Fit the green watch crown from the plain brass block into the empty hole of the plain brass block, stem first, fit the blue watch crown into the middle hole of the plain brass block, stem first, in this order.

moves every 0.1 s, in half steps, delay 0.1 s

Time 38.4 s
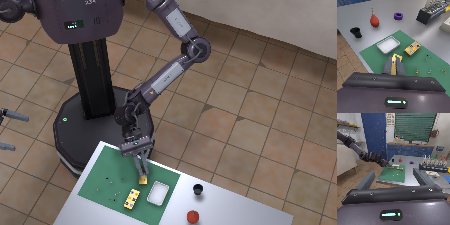C558 R387843445598510481482488402110e303783520 L486890431530557424407500464010e532840534

L499456511501500502540
L493444523504500502540
L489442534507500502540
L486448540510500502540
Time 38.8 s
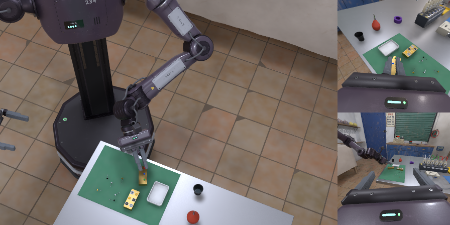C558 R387843445598510481482487402110e303783520 L485880434529559425407500464010e535838535

L487460541511500504540
L489470534508498504540
L493482523504498502500
L498492510
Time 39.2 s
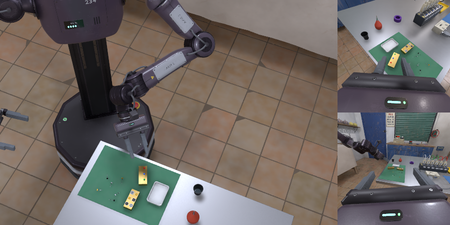C558 R387843445598510481482487402110e303783520 L482872442528565429407500463049e535839538

hold
hold
hold
hold
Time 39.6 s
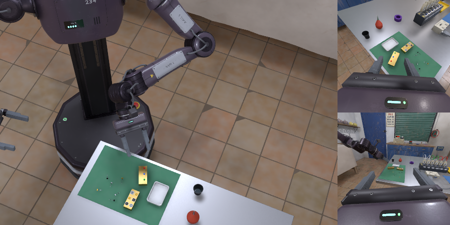C558 R387843445598510481482488402110e303783520 L482871443528565430407500463060e535839538

hold
hold
hold
hold
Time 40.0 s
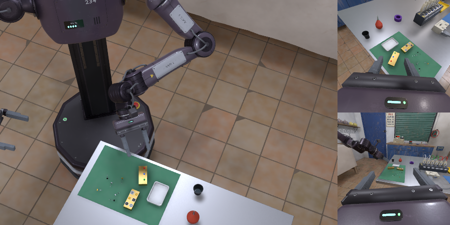C558 R387843445598510481482487402110e303783520 L482871443528565430407500463060e535839538

hold
hold
hold
hold
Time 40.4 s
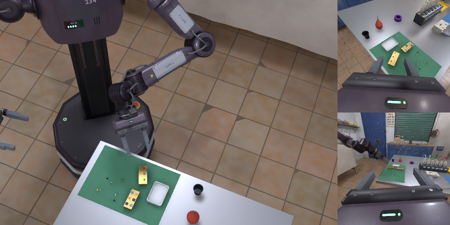C558 R387843445598510481482487402110e303783520 L482871443528565430407500463060e535839538

done
